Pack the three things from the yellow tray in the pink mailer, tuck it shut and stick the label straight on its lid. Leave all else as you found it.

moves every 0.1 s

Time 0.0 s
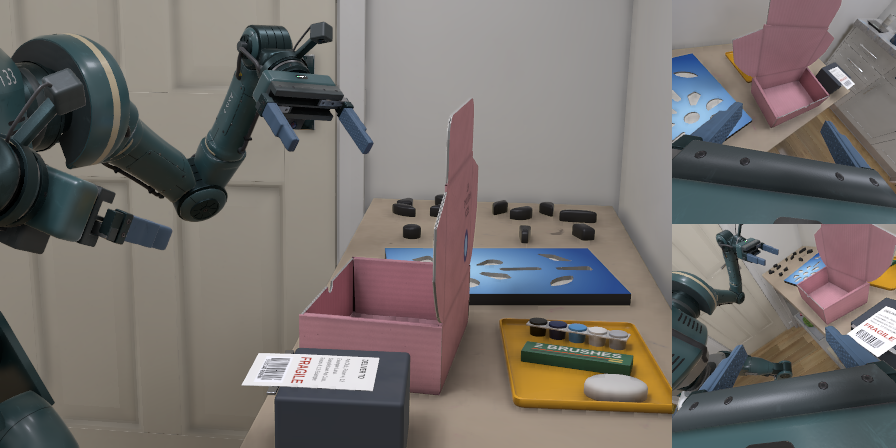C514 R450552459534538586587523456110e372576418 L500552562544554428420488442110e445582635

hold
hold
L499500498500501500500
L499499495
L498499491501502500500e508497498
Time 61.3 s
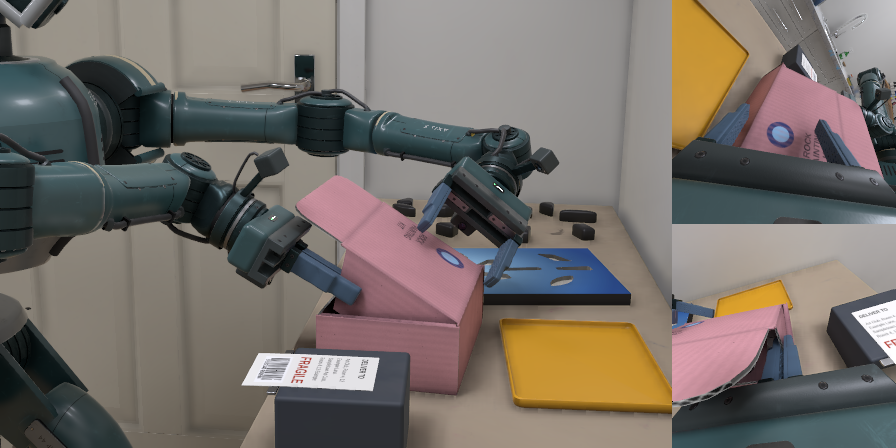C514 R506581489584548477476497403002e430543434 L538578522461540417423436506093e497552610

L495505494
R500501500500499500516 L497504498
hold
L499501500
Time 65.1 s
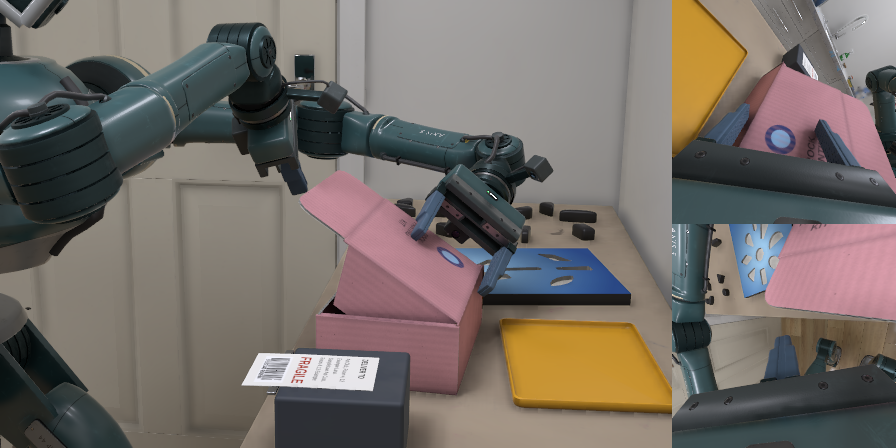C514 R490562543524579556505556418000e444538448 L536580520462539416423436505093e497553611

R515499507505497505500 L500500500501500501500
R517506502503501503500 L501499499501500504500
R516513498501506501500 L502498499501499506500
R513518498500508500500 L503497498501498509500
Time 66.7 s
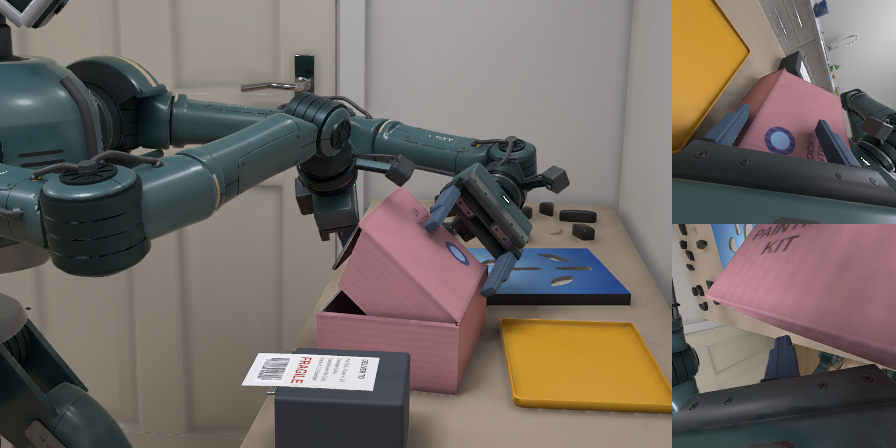C514 R505581544517578561507560421000e448551454 L538579519459535415435424500093e498554606

R494501499500491500500
R497501500
R499501500501497500500
hold
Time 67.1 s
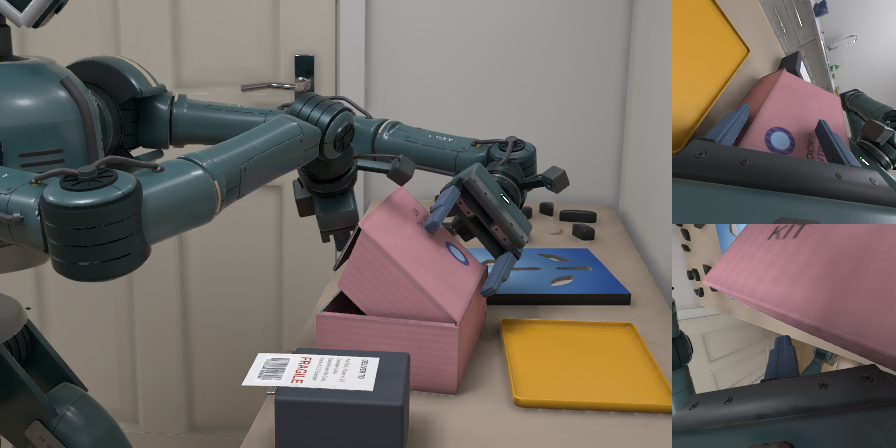C514 R503581543512578562513560421000e448552454 L538579519459535415435424500093e498554606

R500501500500499501500
hold
hold
R500502501 L497500500500501500500
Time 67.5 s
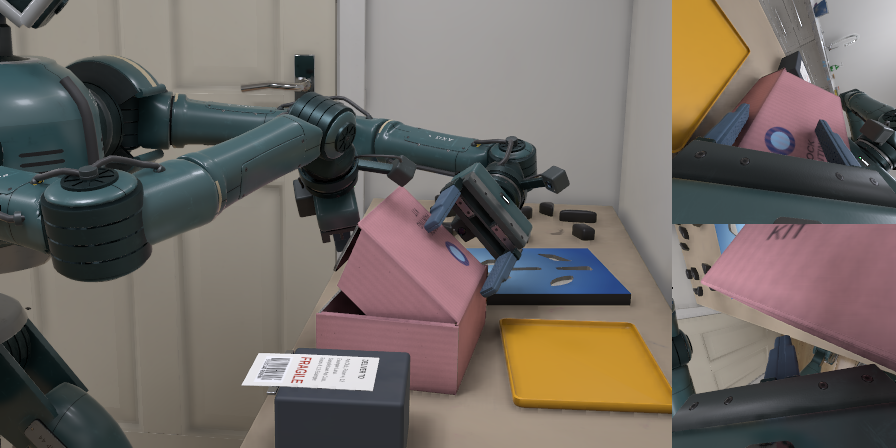C514 R503582543512578562513560421000e449552454 L538579519459534415435424500093e498554606

R499504502 L496501500500501498500
R498508504501500500500 L495503500499501495500
R498511504501501500500 L494504500499502493500
R498513503 L494506500499503492500
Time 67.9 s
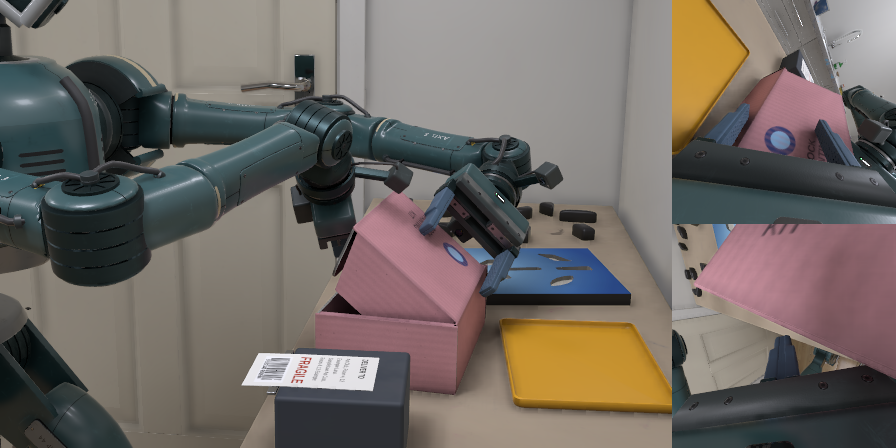C514 R503584545512578562512560421000e449553454 L537579519461537415429429502093e497554609

R499514502 L494507500499503491500
R500513502 L494508501499502491500
R501511501 L494509501500502491500e499498510
R502507500 L494509501500502493500e500497507
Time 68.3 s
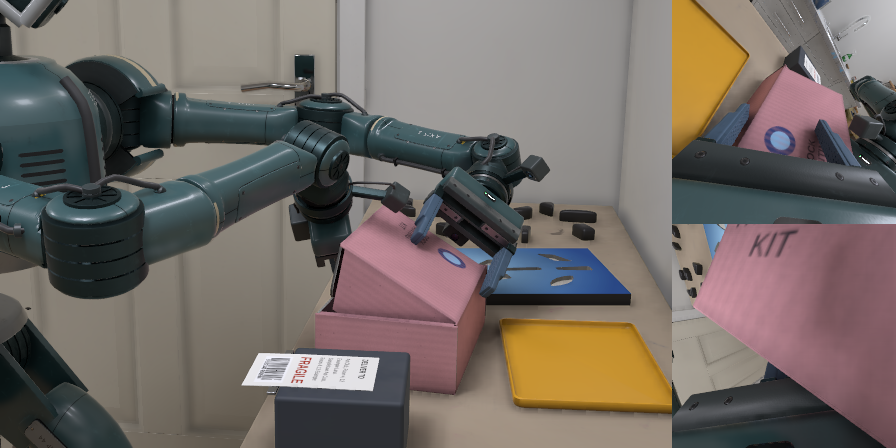C514 R502589545513578562512561421000e448556454 L536580520465540415421439504093e497553613

R502503499 L495508501500502495500
L496507501501502497500
hold
R502499499
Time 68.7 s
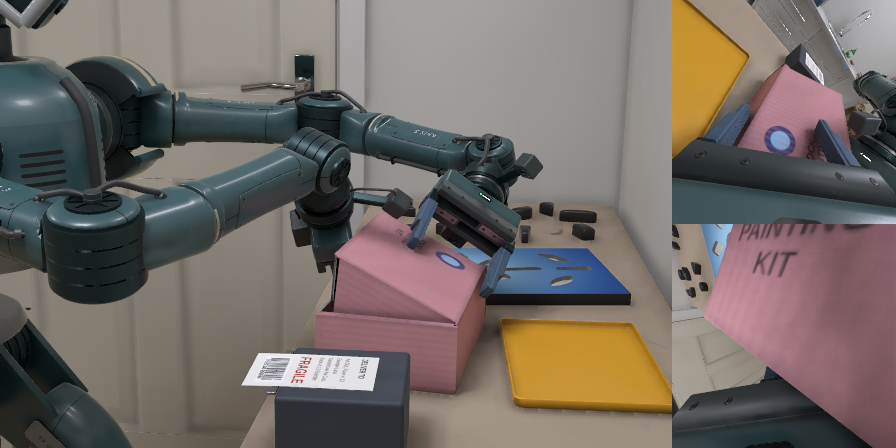C514 R502591545512577562512561422000e448557454 L535581520466541415417444506093e497553615

hold
hold
L497506500501501499500
R500499500 L497506500501501497500
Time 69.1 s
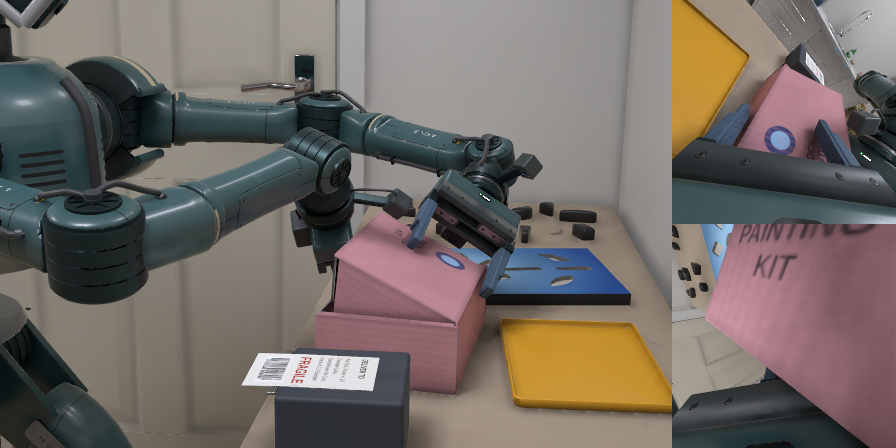C514 R502591545512577562512561422000e448557454 L535581520467541415417445506093e497553615

L497507500501501496500
R499499499 L497506500501501496500
L498506500501501496500
R500499499 L498506500
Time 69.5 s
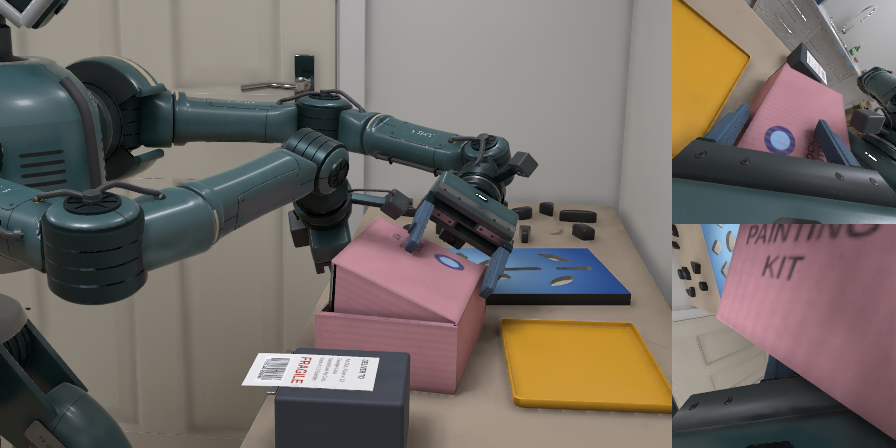C514 R502591546512577562512561422000e448557454 L535582520468542415415448506093e497553616

L499506500501501498500
L499505500501501498500
hold
L499505500
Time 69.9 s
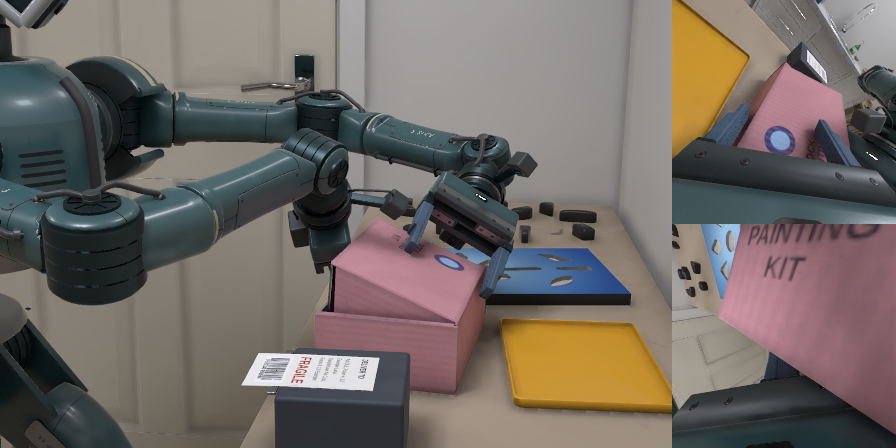C514 R502591546512577562512561422000e448557454 L535582520468543415414449506093e497553616

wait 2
R500499499 L499506500501501498500
R497498500e500495499 L498508500501501496500
R495497500 L498510500500501494500
R492496500500500499500 L498510500500500493500
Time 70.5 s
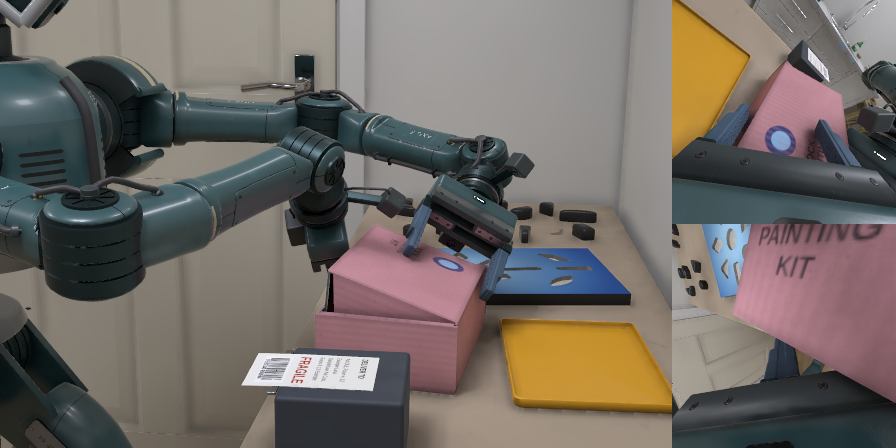C514 R501591546513577562512561422000e448556453 L534583520469543415413452507093e497553617

R487496498501501500526 L499509500500500494500
R484495490503504500500 L501505500500501495500
R482494482505506499500 L503501499500501496500
R480494472507509499500 L504495499501500497500
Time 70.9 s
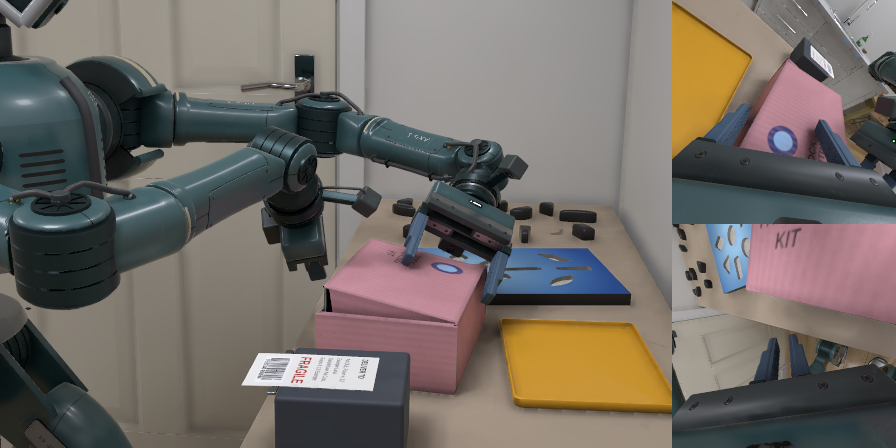C514 R494589542517574565508564424019e442556445 L535585519472545415410458508093e496553617

R480494464509511499500 L503489499501499498500
R480494459511513498500 L502483499502496500500
R480494457511514498500 L500482500504494502460
R481493456511513499500 L498483501506492503460
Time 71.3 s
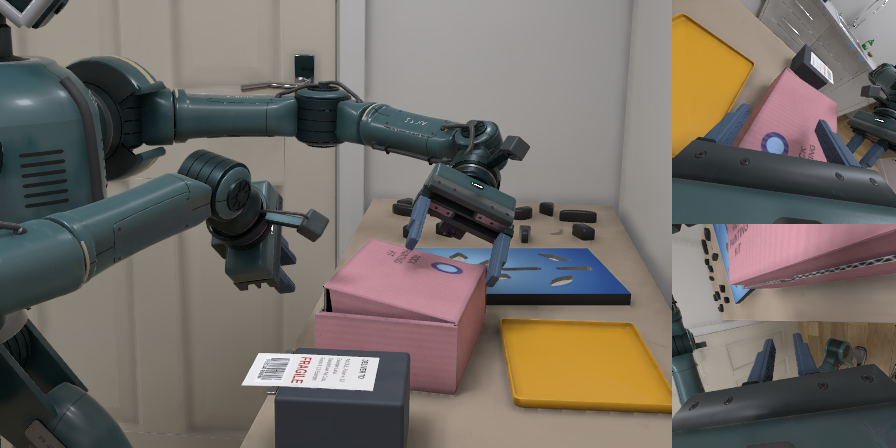C514 R485586524532564570496575434026e420560428 L535578519476548416410457502091e496549619

R482493455511513499500 L495486501508489504460
R484493454510514498500e436495480 L493490501509487504460
R484493453510513498500e435492486 L492491501510486504460
R485494453511513498500e435492492 L492493501510486505460
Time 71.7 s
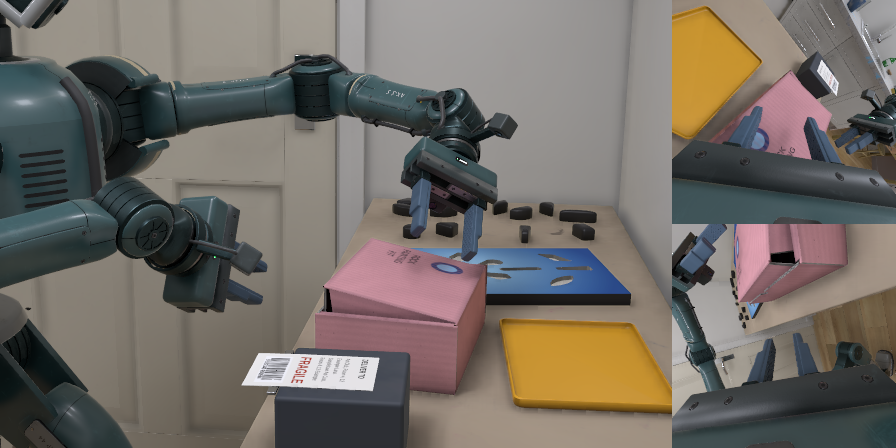C514 R478583504548551571486585449026e392558419 L533573519488557419414453479055e495538624

R487494452512513497500e439488498 L491494501510486505460
R489495451512512497500 L490495502510485505460
R491497450512512498500 L489495501510485505463
R493499450512512498500 L488497501510486506500
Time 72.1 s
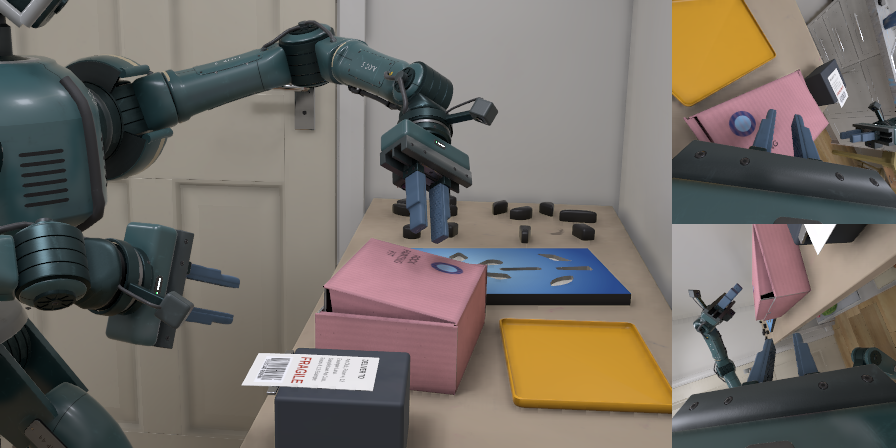C514 R473580486562538569482592466026e368552420 L529571520499567425424451457023e492525625

R496501449512512497500 L488498502510486506500
R499503449512512497500 L488499502510486505500
R502505451512511497500 L487500502510486505500
R505506457511510498500 L487501503510486506500
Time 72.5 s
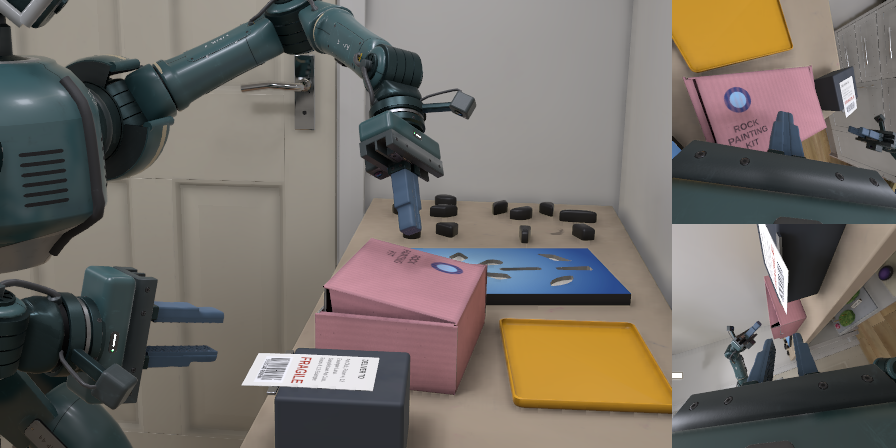C514 R472581461576521561481598489026e359547422 L523570520509578438441454433000e487512621

R506506465509509498500 L487502503511485506500
R505504476506507499500 L487503503511486505500
R504503484504504499500 L487503503510486505500e490482484
R502502493502502500500 L488503504508487505500e493488487
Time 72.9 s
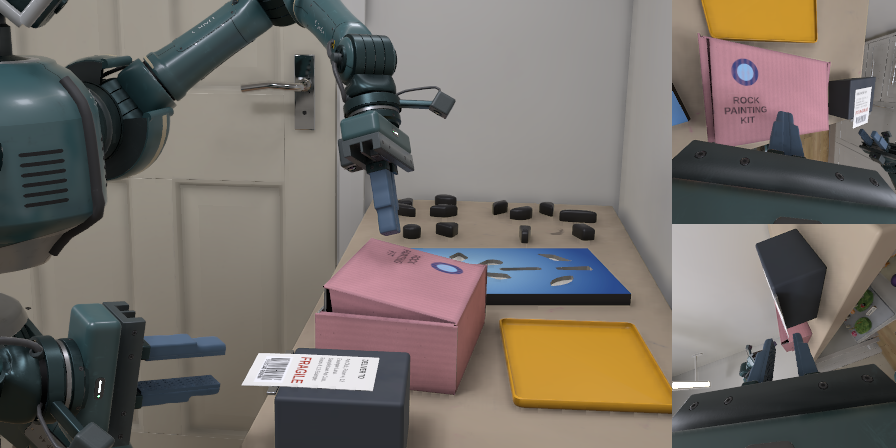C514 R474583449583514555483599501026e360547422 L517571522513587453461461416000e482502614

R501501498 L490502503507490504500e495493490
R500499500500500500500 L493501502505493503500e498497493
L495501501504495502500e501500496
hold
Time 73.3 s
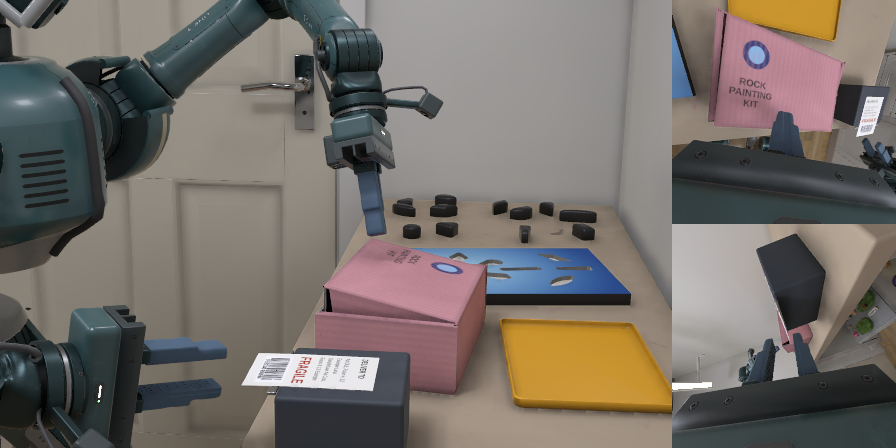C514 R474583448583513554483598502026e360547422 L514571523514592462474467409000e481500610

hold
L500500500
hold
L500500500
R503500501 L500502500
R506499502 L500505500
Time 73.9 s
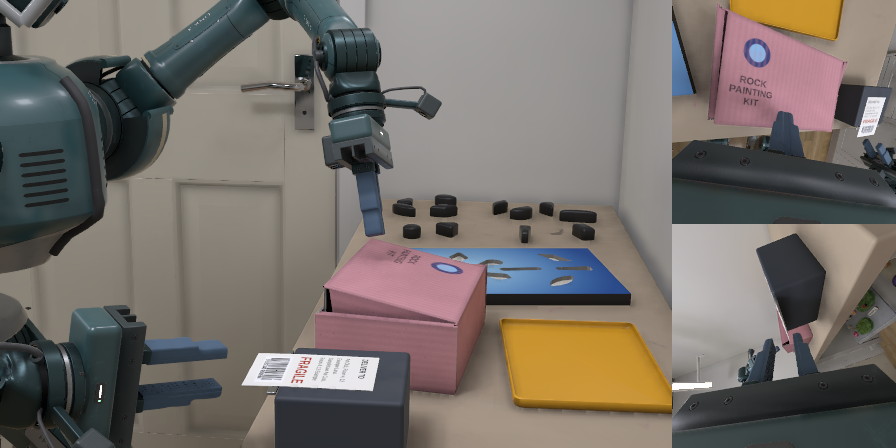C514 R475583449583513554483598502026e360548422 L513572523514592463474467409000e481500610

R511499503500499500500 L500509499
R514500504 L499513499
R514501505 L499515499
R513501506500500500474 L500515499
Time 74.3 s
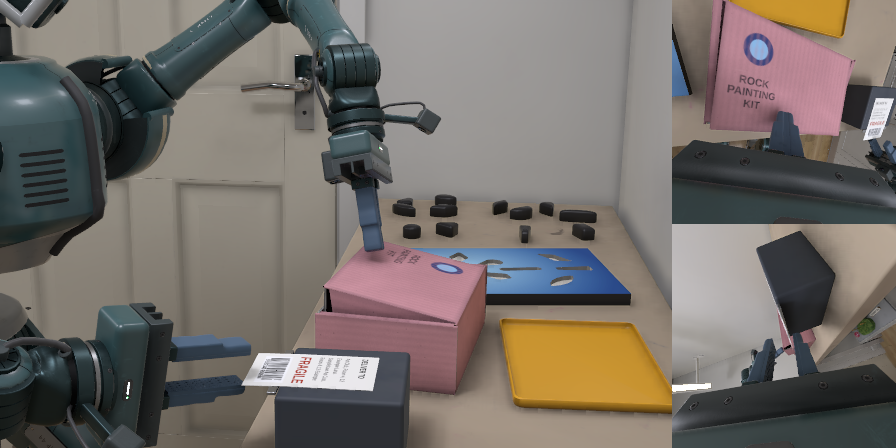C514 R480583451582513555483598502026e364551420 L513577522514592463474467409000e482502609

R510501505 L500514498
R506501503 L500514499e506508499
R503501501 L500512499e507510501
L500508499e505508501
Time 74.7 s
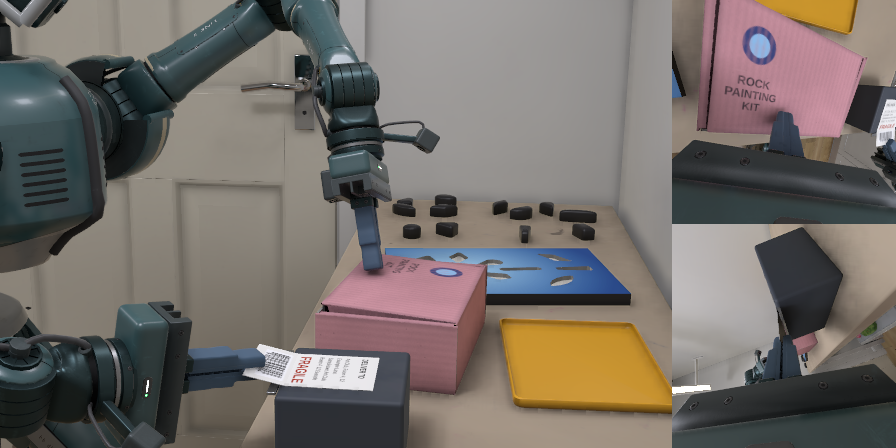C514 R483584452582513555483598502000e367553420 L513582522514592463474467409000e485505609

R501500500 L501504499
L501502499500501500500
hold
hold
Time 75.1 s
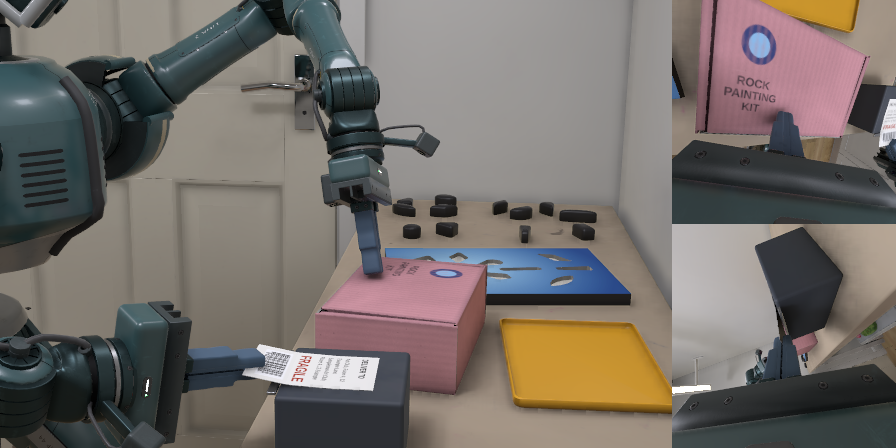C514 R483584452582513555483598502000e367553420 L513583522514592463473468409000e485506609

R501497500 L501503499
R501494500 L501504499
R501490501 L501505499
R501486502 L501505499
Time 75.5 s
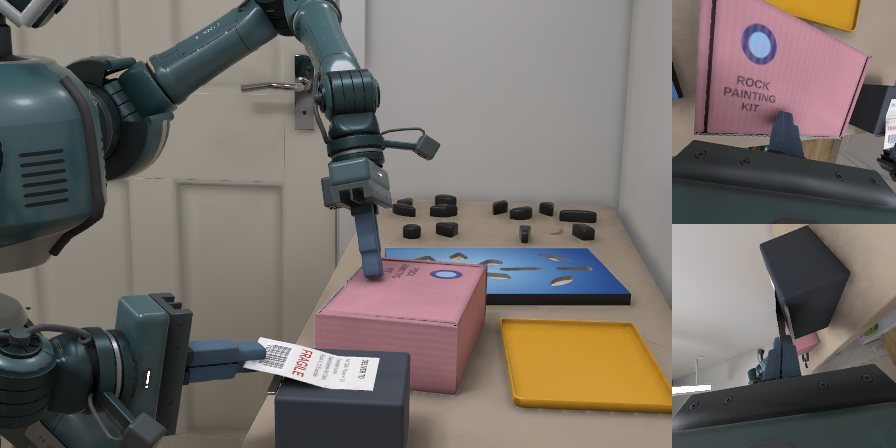C514 R483581452582514555483598502000e366552420 L513584522514592463473468409000e485506608

R502482505
R504481509
R507483515 L500497500
R510486522 L501490500
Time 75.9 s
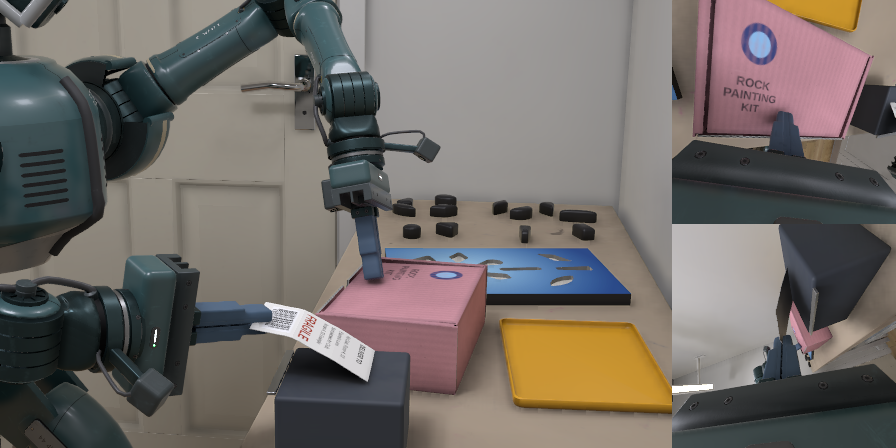C514 R485574456582514555482598502000e367552420 L513584522514592463473468409000e485506608

R512489528500502499500 L505482499
R514492532500503499500 L512479498
R516496535500504500500 L523480496
R517498537501505500500 L532484495
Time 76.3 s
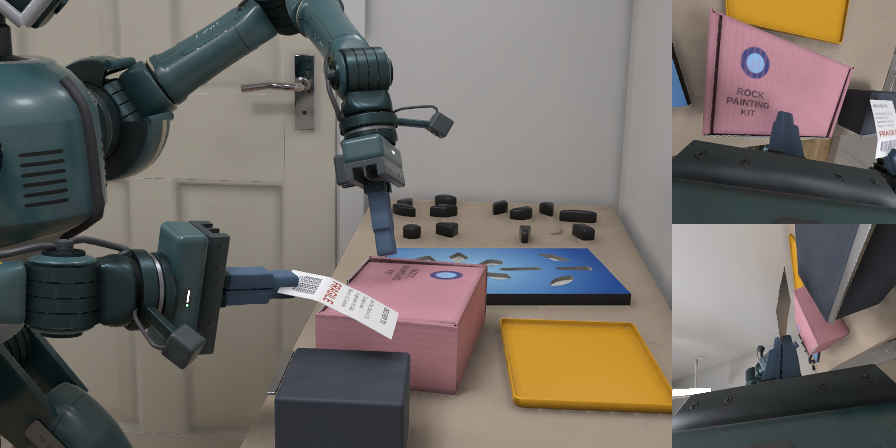C514 R491570470584514552483598502000e374554419 L519576521514592463473468409000e485506609

R516498537501505500500 L534489494
R515499536500504500500 L533493494
R516500536500505500500e541486500 L527496495
R516502536500505500500 L519498497
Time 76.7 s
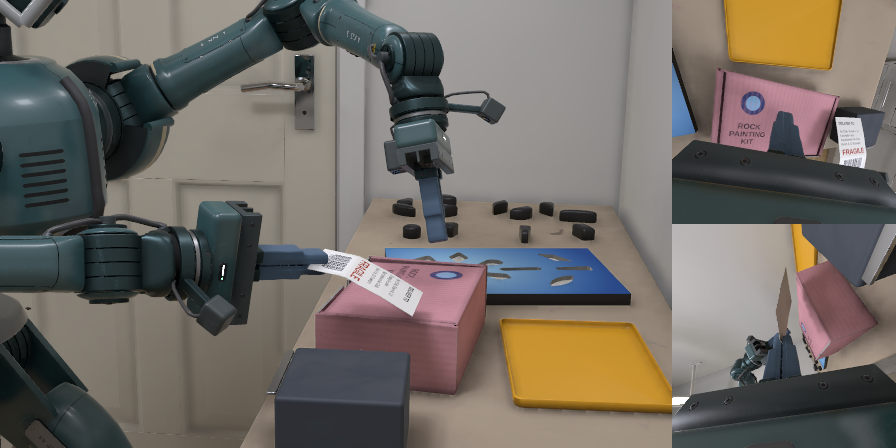C514 R498570486588513546484599504000e390549418 L533573519514592463474468409000e489512603

R515503535499504501500 L510498498
R515502534499503500500
R514503533500502500500
R513505530
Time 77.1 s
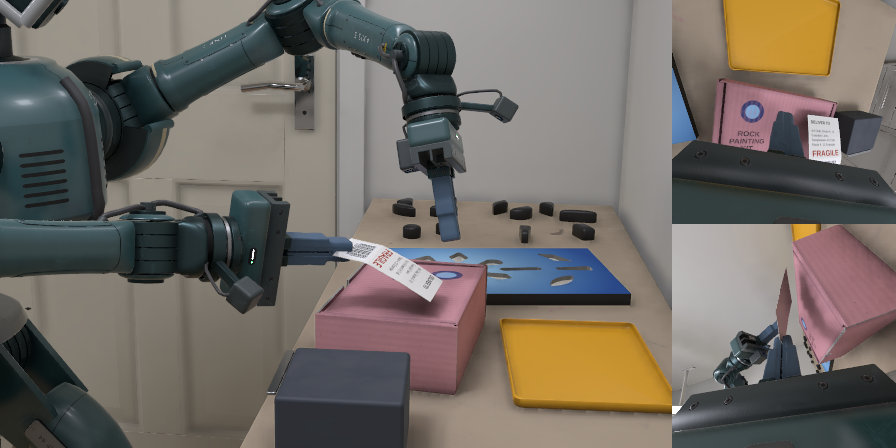C514 R504571500590513542483599504000e408547422 L535572519514592463473468409000e489513602

R511504526500501500500 L500500500499500500500
R509504522e526501512
R506503516e519500509
R504501511e512500506
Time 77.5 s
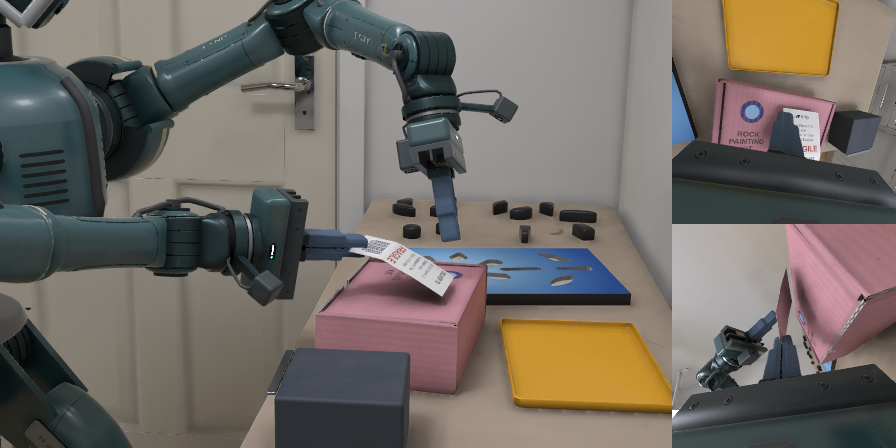C514 R509573511590513541483598504000e420548427 L535572519514592462473467409000e489513603

R502501505e506500503
hold
R500500500
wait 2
R500501500501500501500 L499500497
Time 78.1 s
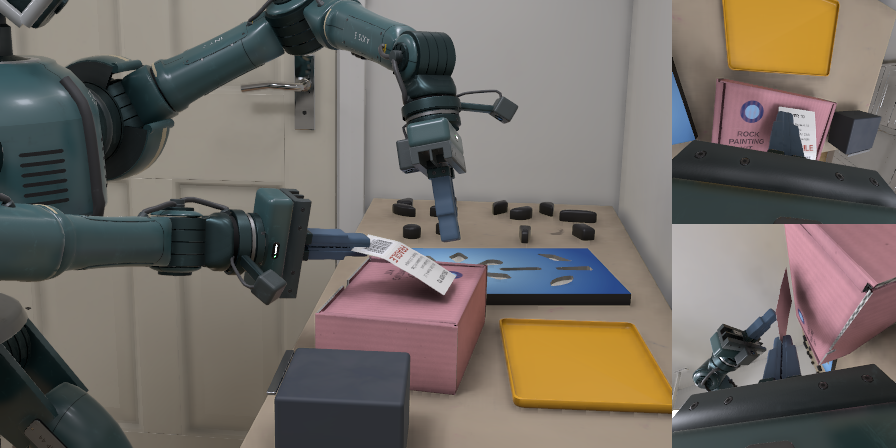C514 R509573512590514541483598505000e421548428 L535572519514592462473467409000e489513603

R500503500501500502500 L497501492
R501505500501500503500 L494502485
R501507500501500504500 L492503479
R501509500501500505500 L492505478
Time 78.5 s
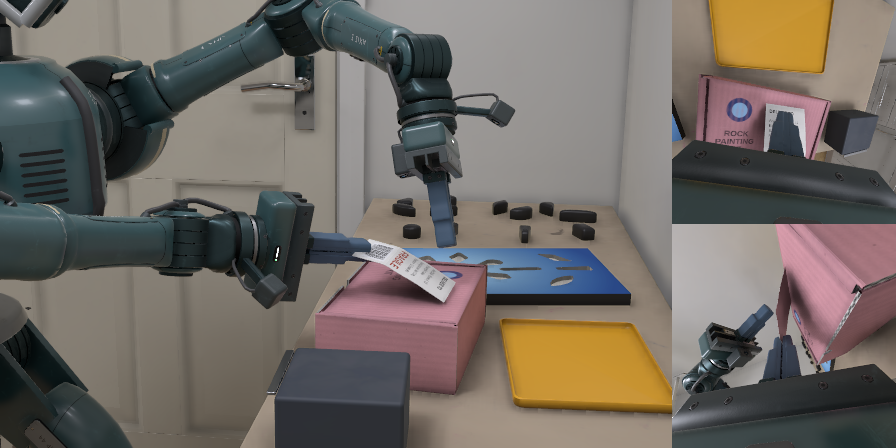C514 R509574513590516541480598506000e422548428 L533573514514592462473467409000e489513598

R501510500501500505500 L492508480
R500510501501500504500 L494512486
R500510501 L497516493
R500508500 L499517498
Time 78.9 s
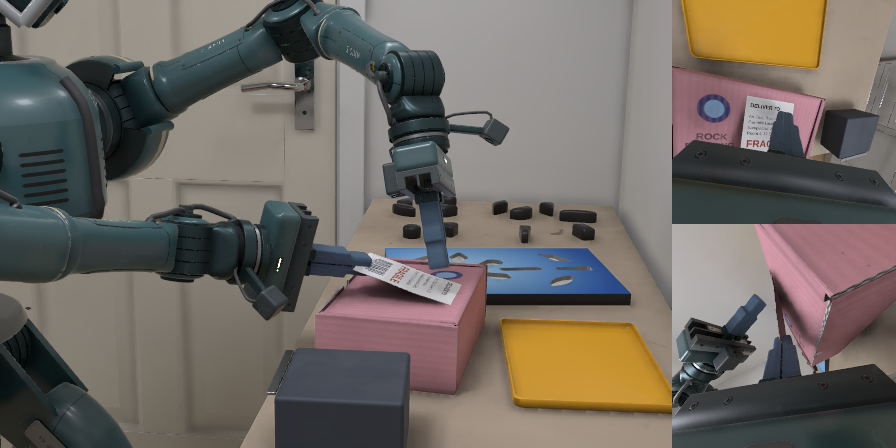C514 R510579513589521541474596507000e423548429 L531578506514592463473467409000e489515592

R500505500 L500516499
L500512500
L500510500
L500507500
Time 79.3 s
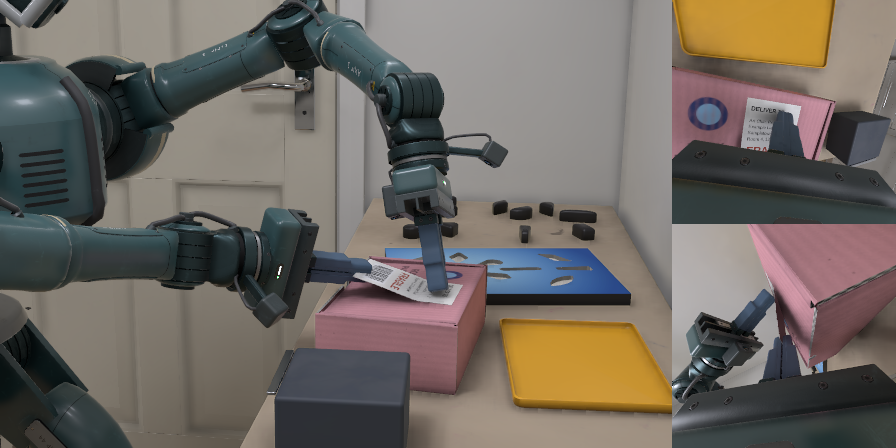C514 R510581513589521541474596507000e423550429 L531583506514592463473467409000e490517592

L500505500
hold
hold
R500501500500500500513 L500504500
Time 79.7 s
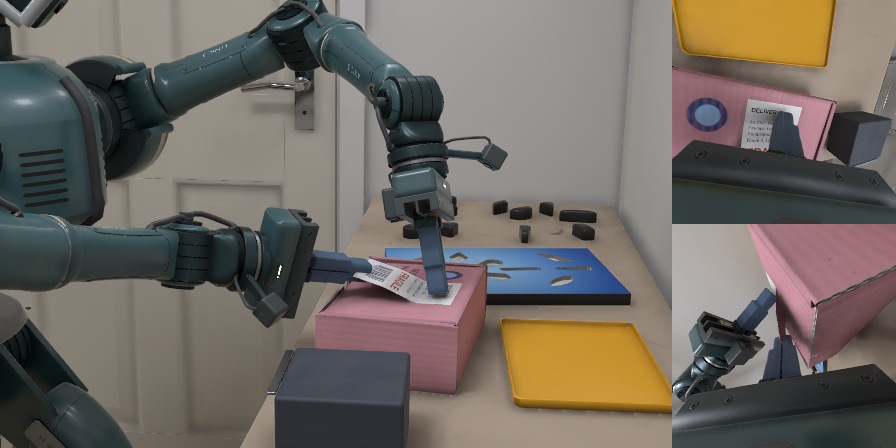C514 R510581513589521541474596508000e423550429 L531584506514592462473467410000e491518592

hold
hold
hold
R500499499
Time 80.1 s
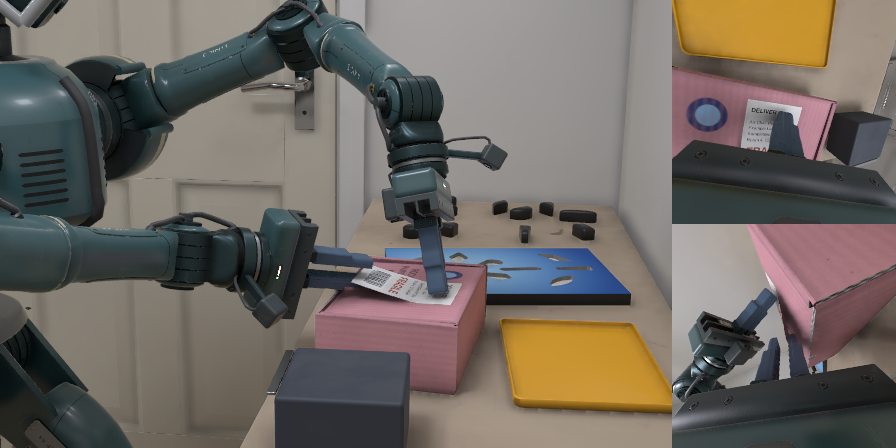C514 R509581513589521541474596508013e423550429 L531584506514592462473467410000e491518592

R497497498
R492495496
R486494493 L500502500
R482493490 L499499501
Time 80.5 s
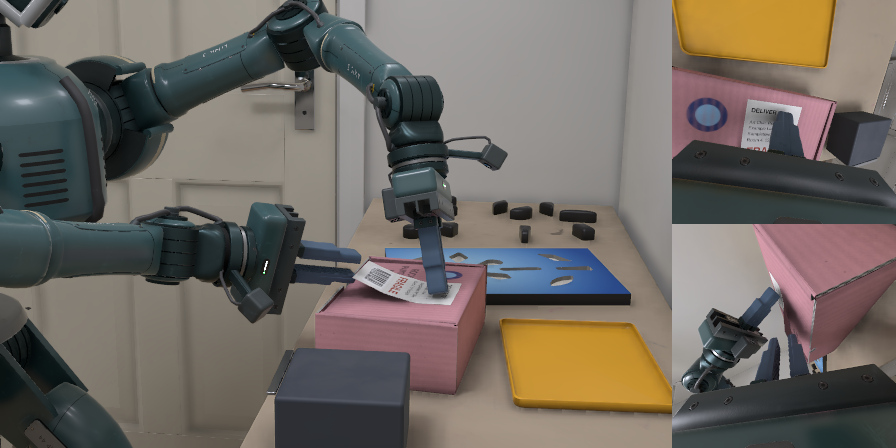C514 R506579511589521541474596508013e419549427 L531584506514592462473467410000e491518592

R480492486 L497493501e496492500
R479490483 L492489502
R478489479e464489487 L485492505
R478488476 L482500507
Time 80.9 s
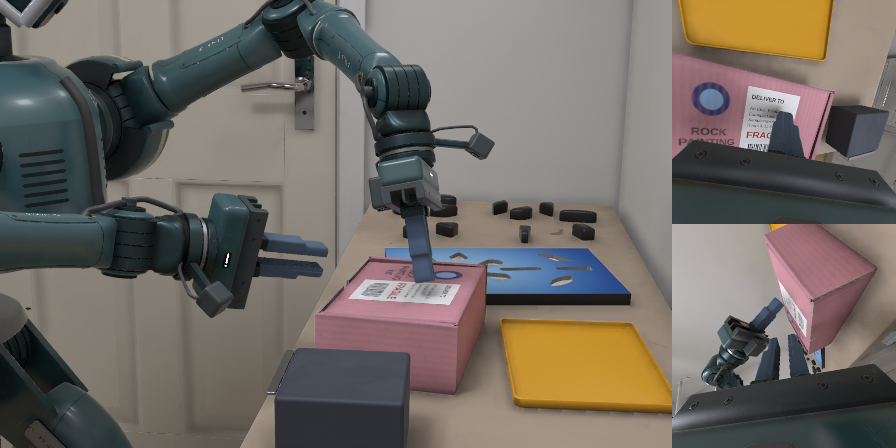C514 R496574502589521541474596508013e406545422 L526581508514592462473467409000e489513594

R479487475 L485507505
R481486475500500500540 L491511502
R483485474500500501540 L497510501
R485486476500500501540 L499506501
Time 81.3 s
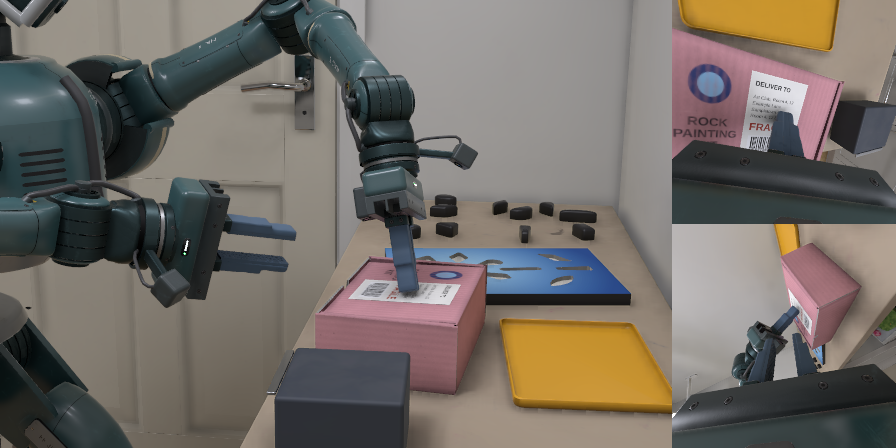C514 R487567491589521541473596508029e387542418 L523584508514591462473466410000e488512595

R489489482500499500535
R493493488 L499501500
R497496494 L498495501
L494491502501500500500
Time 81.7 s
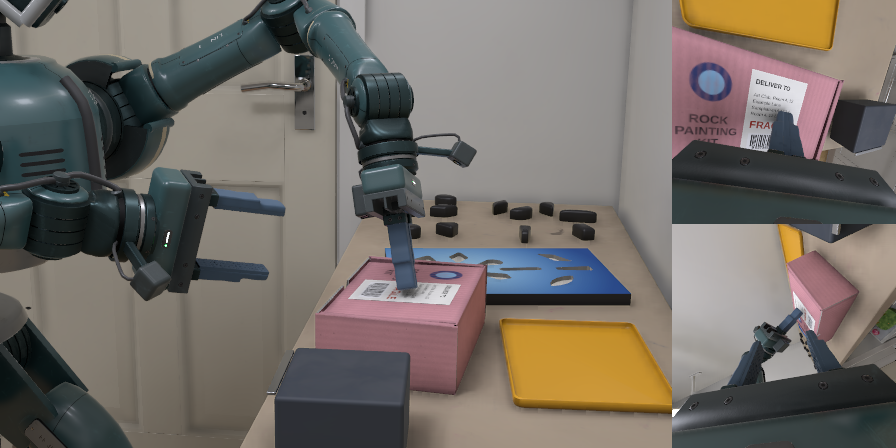C514 R485564487588521542474596508059e377542418 L522583509514592462473467409000e488511596

L487491504
L481496506
L482503506
L486509505
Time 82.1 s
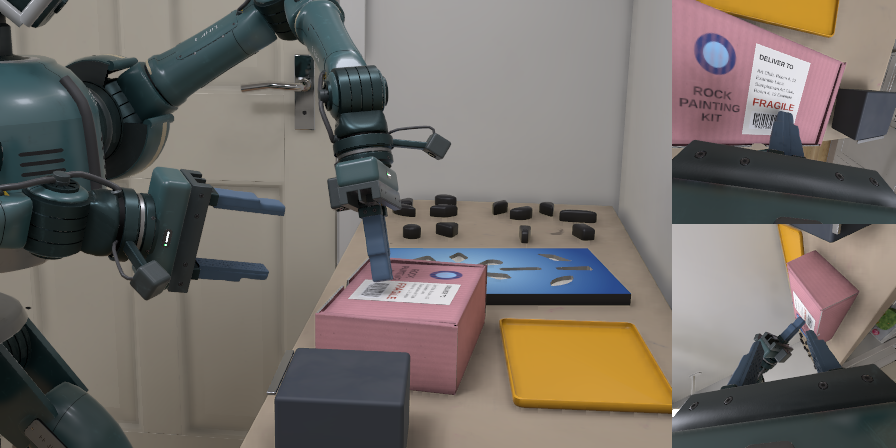C514 R485564487588521542474596508059e377542418 L514582511514592463473467409000e486507598

L493511502
L498509501
L499505500
L499504500
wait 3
L499500500
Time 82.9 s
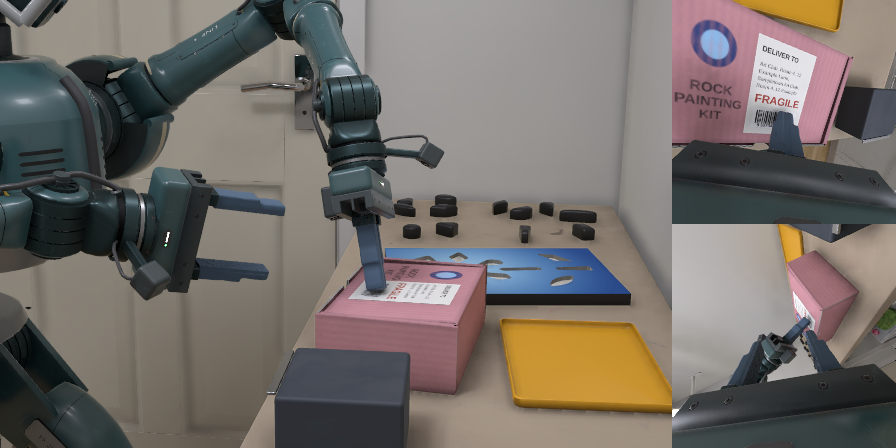C514 R485564487588521542474596508059e377542418 L514584511515591462473467409000e486507598

L499494500
L500485504
R500500500 L502476509500500500540
L505474521500500500540
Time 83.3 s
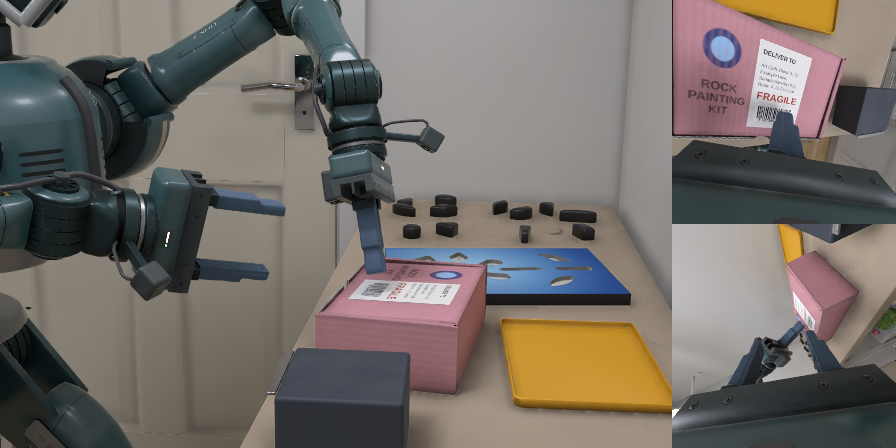C514 R485565487588521542474596508059e377542418 L514578513514592463473467409001e485505601

L507475532500500500540
L509476541500500500540
L509477545500500500540
L509478545500500501532
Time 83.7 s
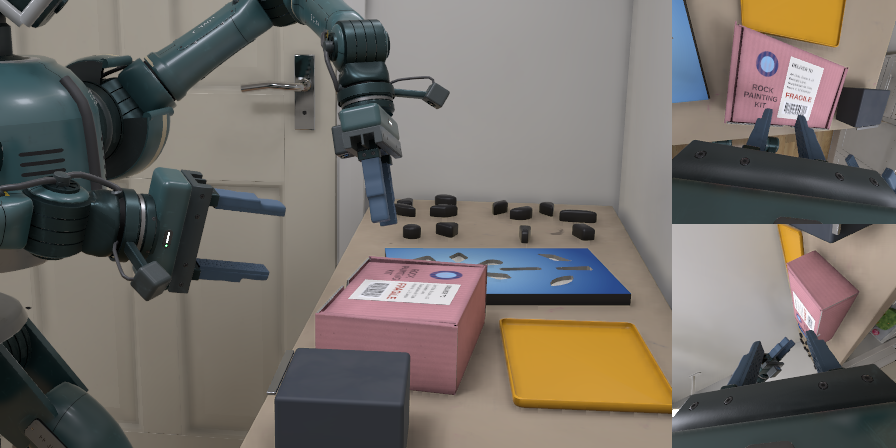C514 R485565487588521542474596508059e377542418 L517568530514592462473467409037e482503619

L508480542
L506484532
L504490521e492499515
L502496510
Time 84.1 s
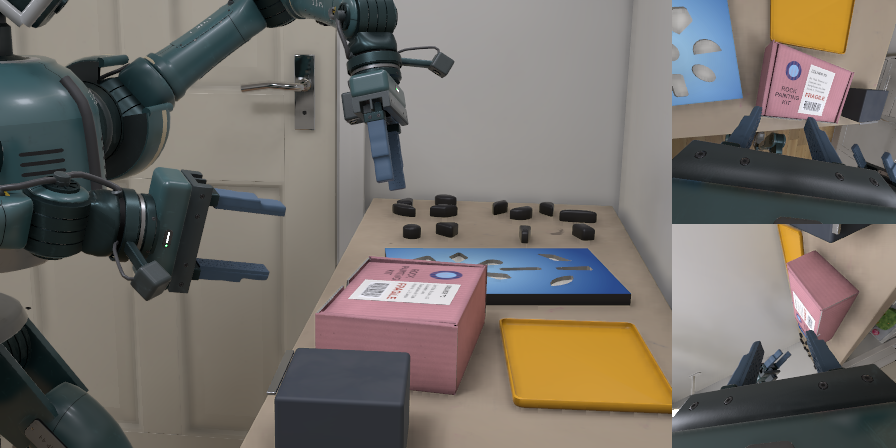C514 R485565487588521542474596508059e377542418 L519561544514592462474467410060e478504631

hold
hold
L500500499
hold
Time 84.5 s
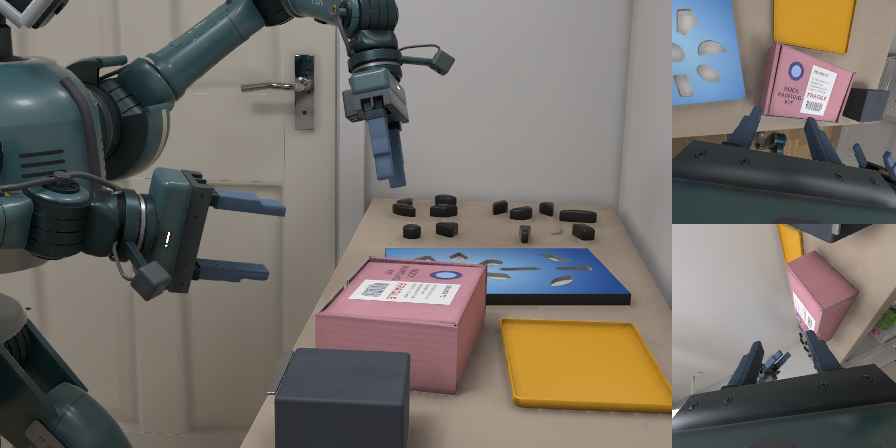C514 R485565487588521542474596508059e377542418 L519561545514592463474467409060e478504632

hold
hold
hold
hold
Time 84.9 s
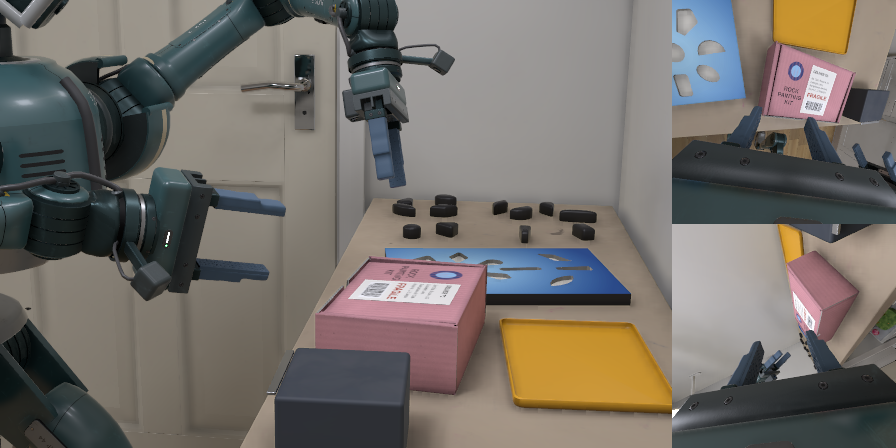C514 R485565487588521542474596508059e377542418 L519561545514592463474467409060e478504631

hold
hold
hold
hold
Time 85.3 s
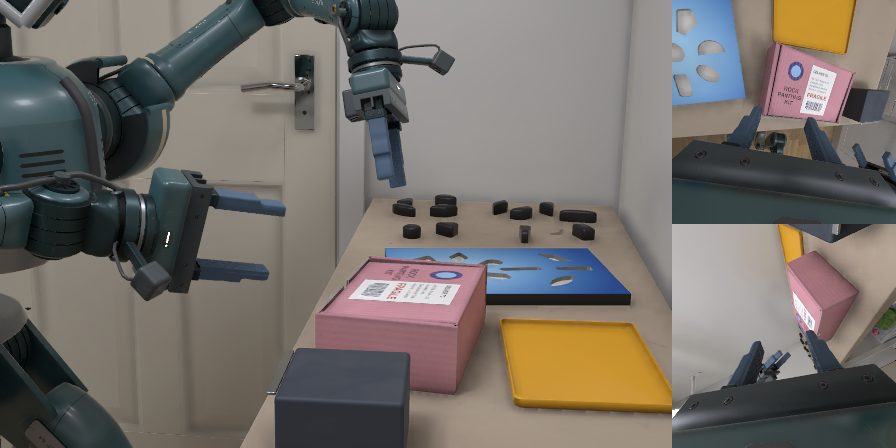C514 R485565487588521542474596508059e377542418 L519561545514592463474467409060e478504631

done
